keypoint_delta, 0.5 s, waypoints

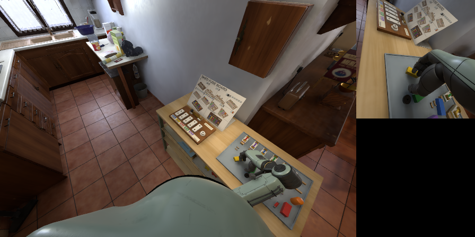R 399 719 254, 1 100 1, 2 -1 100, 37, tips 19 28 149, 31 84 150, 8 84 150, -14 49 80. Base. Camera 1614, 0 76 65, 100 0 0

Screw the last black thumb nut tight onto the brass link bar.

R530517451505500493494501502t500500500m500500500r500500500 B500500500
